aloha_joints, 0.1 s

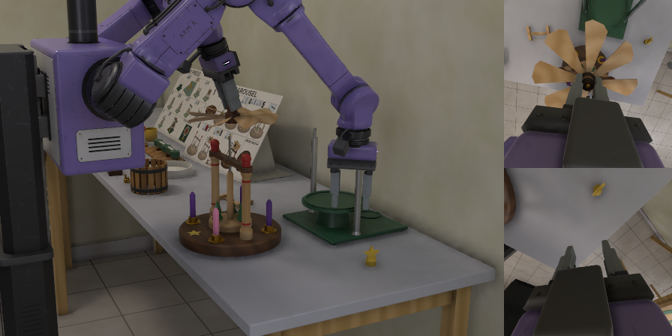R joints 145 16 -7 101 -1 -49 -44, 499 -360 172, 0 0 -100, 79 -62 0, 52. L joints 126 15 84 114 -45 -101 131, 376 -35 331, 34 2 -94, 6 -100 0, 23. Torso joints 756. Base. Camera -245 -1464 591, 41 87 -26, 90 -43 0
[2.194, 0.267, 1.471, 1.992, -0.792, -1.763, 2.293, 0.24, 2.523, 0.285, -0.122, 1.764, -0.012, -0.852, -0.771, 0.55, 0.756, 0.000, 0.000, 0.000]

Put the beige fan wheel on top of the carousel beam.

[2.176, 0.243, 1.461, 2.014, -0.827, -1.731, 2.324, 0.00, 2.522, 0.283, -0.120, 1.763, -0.011, -0.854, -0.769, 0.55, 0.755, 0.000, 0.000, 0.000]
